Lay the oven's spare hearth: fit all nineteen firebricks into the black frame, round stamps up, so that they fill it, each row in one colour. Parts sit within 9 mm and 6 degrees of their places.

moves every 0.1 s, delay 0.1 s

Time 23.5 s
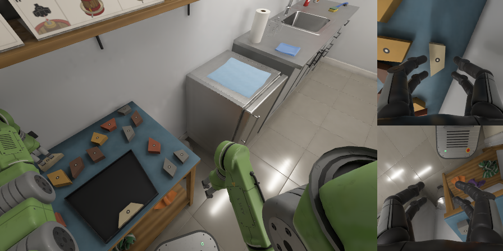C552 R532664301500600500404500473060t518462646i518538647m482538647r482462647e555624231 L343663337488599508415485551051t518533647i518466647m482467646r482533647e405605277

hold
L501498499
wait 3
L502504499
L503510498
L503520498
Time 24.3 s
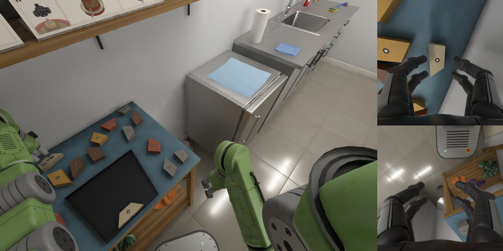C552 R532664301500600500404500473060t518462646i518538647m482538647r482462647e555624231 L343664337487599508415485551051t518533647i518466647m482467646r482533647e405605277

L502528499t500497500i500503500m500502500r500497500
L502524499t500491500i500509500m500508500r500491500
L501514500t500498500i500502500m500502500r500498500
L501505499t500491498i500513497m500513498r500487497
Lt500480493i500528490m500528491r500471490
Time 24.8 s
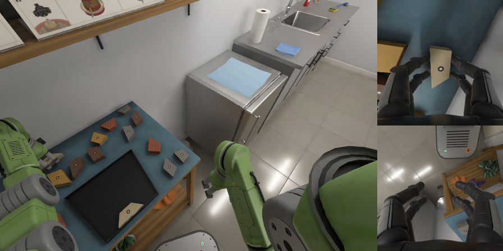C552 R532664301500600500404500473060t518462646i518538647m482538647r482462647e555624231 L344675337488599507415486551040t518528647i518472647m482471646r482528647e405609277

Lt500470487i500541480m500540481r500459480
Lm500539481r500460480
Lt500474489i500538482m500538482r500463482
Lt500475490i500537483m500536483r500464483
Lt500476490i500536483m500536484r500465484
Lt500476491i500536484r500466485
L501498500t500477491m500535484
L501494500
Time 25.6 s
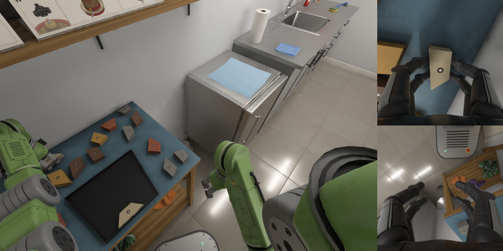C552 R532664301500600500404500473060t518462646i518538647m482538647r482462647e555624231 L344676336488599507415486551034t518524646i518474646m482474646r482524646e405609276

L501487499
L501476499
L502469499
L505473499500498500500
L510482498500495500500
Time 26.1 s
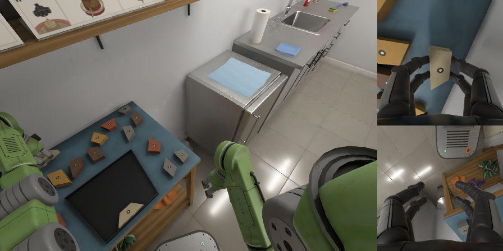C552 R532664301500600500404500473060t518462646i518538647m482538647r482462647e555624231 L344666336487599508415485551034t518524646i518474646m482474646r482524646e406607276

L522490495500489500500
L536495492499483500500
L549497490499476500500
L558497489500471500500
L563498487500468499500
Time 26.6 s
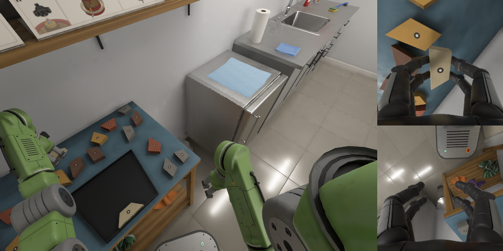C552 R532664301500600500404500473060t518462646i518538647m482538647r482462647e555624231 L361662333485599504404484523034t518524646i518474646m482474646r482524646e416614272

L564498487499468499500
L563498488499468499500
L562499488499468499500
L562500487499468499500
L563500487499468499500
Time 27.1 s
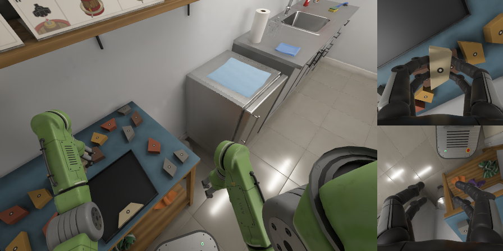C552 R532664301500600500404500473060t518462646i518538647m482538647r482462647e555624231 L393661326485599496407484466034t518524646i518474646m482474646r482524646e434622263

L563499487499467499500
L562500488499467499500i500535485m500534485r500467486
L562500488499468498500
L562501487499468498500
L562501486500468499500
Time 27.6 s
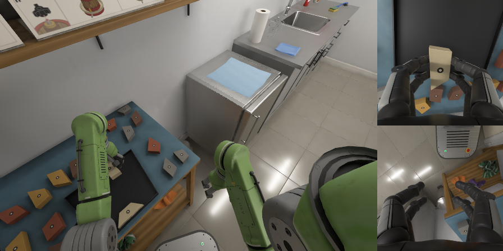C552 R532665301500600500404500473060t518462646i518538647m482538647r482462647e554624231 L426661319491599488442485420034t518524646i518474646m482474646r482524646e446621255

L562501486500468499500
L563501486499468499500
L562501486499468499500
L560502487500468499500
L556502488500471499500
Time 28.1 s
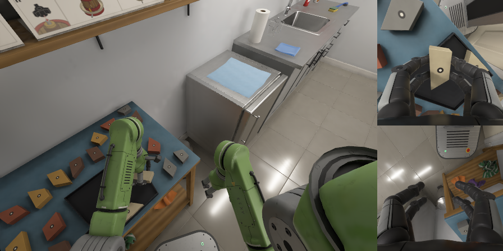C552 R532664301500600500404500473060t518462646i518538647m482538647r482462647e554624232 L463662312500599486503486401034t518524646i518474646m482474646r482524646e454618246

L544502489500477499500
L532501492500483499500
L518500495500490499500
L507500498
L501500499500499499500
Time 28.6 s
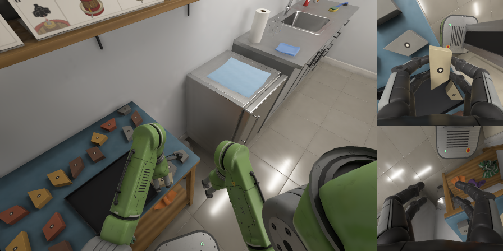C552 R532664301500600500404500473060t518462646i518538647m482538647r482462647e554624232 L477663309504599486528486405034t518524646i518474646m482474646r482524646e456620245

hold
hold
L500499499
B500500501
B501498508
B502493521
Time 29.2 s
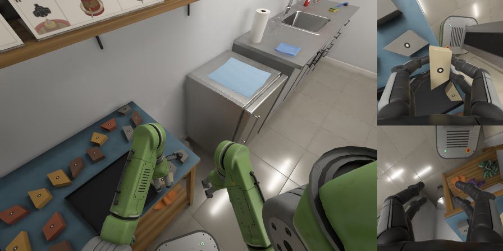C552 R532664301500600500404500473060t518462646i518538647m482538647r482462647e554625231 L477663309505599486529485405034t518524646i518474646m482474646r482524646e456620245

Lt500478492i500535484m500535484 B503488535
B505484548
B506481559
B507478568
B508477573
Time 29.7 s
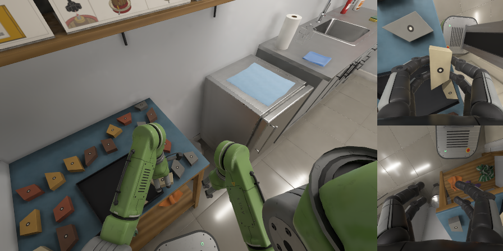C552 R532664302500600500404500473060t518462646i518538647m482538647r482462647e554625232 L477663309505599486529485405034t518524646i518475646m482474646r482524646e456620245

B508476574
B508477571
B507479567
B506482559
B505485547
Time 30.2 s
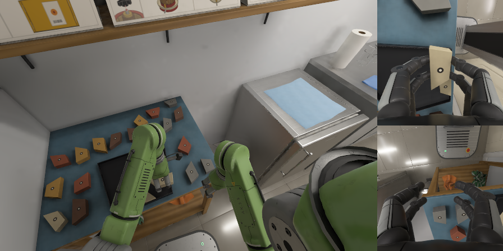C552 R532665301500600500404500473060t518462646i518538647m482538647r482462647e553624230 L477663308504599486529485405034t518524646i518475646m482474646r482524646e455620246

B504489533
B502494519
hold
hold
hold
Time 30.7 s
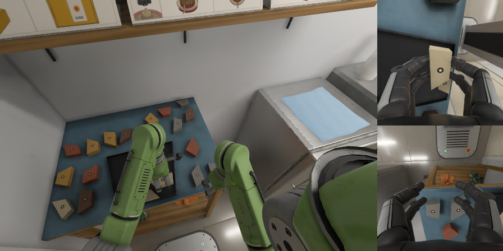C552 R532665301500600500404500473060t518462646i518538647m482538647r482462647e554624231 L477663308505599486529485405034t518524646i518475646m482474646r482524646e455620245

hold
hold
hold
L501504499
L502509498
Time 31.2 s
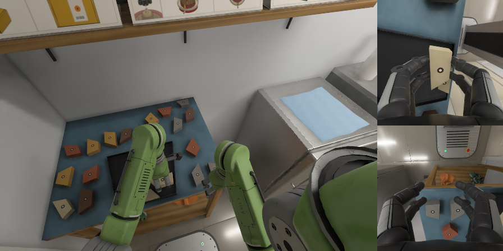C552 R532665301500600500404500473060t518462646i518538647m482538647r482462647e554624231 L477663309505599486529485405034t518524646i518475646m482474646r482524646e456620245

L502518498e500511497
L501525498t500483495i500527490m500527490r500475491
L500523498500499500500t500494499i500510498m500510498r500491498
L500513499t500501500i500499500m500499500r500501500
L500505500i500499500m500499500
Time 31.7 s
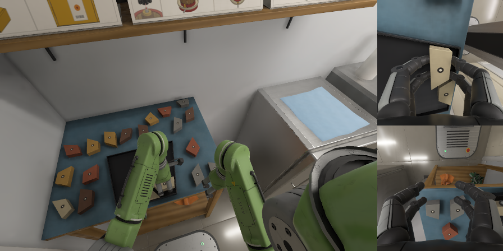C552 R532664301500600500404500473060t518462646i518538647m482538647r482462647e554624232 L478673308504599486530485406036t518526646i518473647m482473646r482526646e456627244

Lt500501500i500499500m500499500r500501500
L500499499501500500500t500502500i500498500m500498500r500501500
L500499498502501500500t500503500i500497500m500497500r500502500
L500498498505501502500t500502499
L500496498506501503500m500499500r500502500
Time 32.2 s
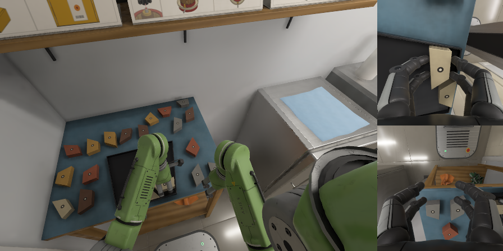C552 R532664301500600500404500473060t518462646i518538647m482538647r482462647e554624232 L478674308504599488529487405043t518529646i518470647m482470646r482528646e456628243

L501496496505501502500t500501500r500502500
L502498494503501501500m500499500r500502500
L502499491t500501501
L503499489
L503500489
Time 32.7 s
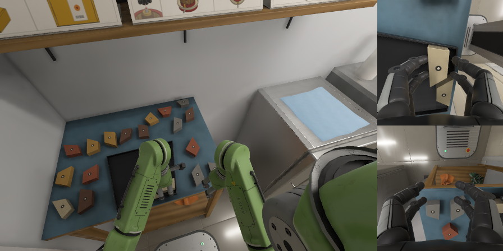C552 R532664301500600500404500473060t518462646i518538647m482538647r482462647e554624232 L479672305501600495528494404046t518531646i518469647m482469646r482530646e455629239

L502500491
hold
L500500498
L500500499
hold
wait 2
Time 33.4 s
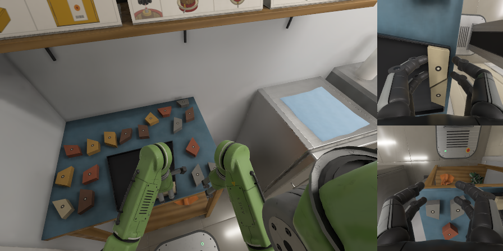C552 R532664301500600500404500473060t518462646i518538647m482538647r482462647e554624232 L480672302501600494528494404046t518531647i518469647m482468646r482531646e454630236

hold
L499500499
Lm500501500
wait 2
L499494501
L499487502501500500500t500502500i500498500m500499500r500502500
L499479502502500500500m500498500
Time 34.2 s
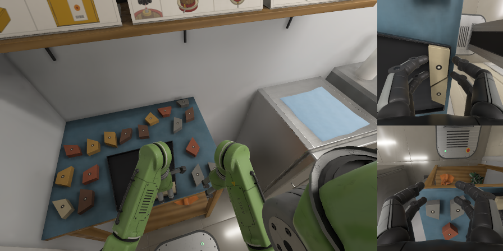C552 R532664301500600500404500473060t518462646i518538647m482538647r482462647e554624232 L479671303501600495528494404046t518531647i518469647m482469646r482531646e454629236

L497476502503501501500
L490482506503503501500
L479491511503505500500
L463496520502509500500
L450497526501512500500
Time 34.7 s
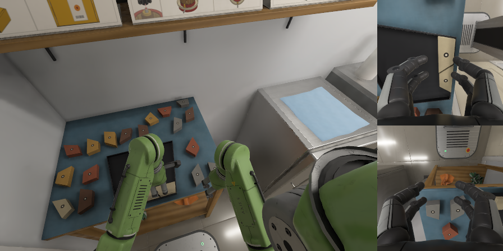C552 R532664302500600500404500473060t518462646i518538647m482538647r482462647e554624232 L473662307501600500522500403049t518532647i518467647m482467646r482532646e454625237

L442498526500514501500
L439498522500515501500e492489516
Re500500500 L439498516501516501500e490488513
L441498510501516501500
L444499504501516501500
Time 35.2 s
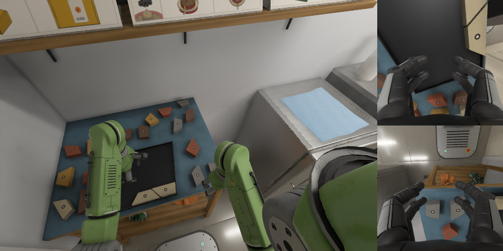C552 R532665301500600500404500473060t518462646i518538647m482538647r482462647e554625231 L442663319501600500495500400049t518532647i518467647m482467646r482532646e450621244

L445499498501516501500
L447499492501516501500
L449500486500516501500
L451500479500516501500
L453500474500516501500
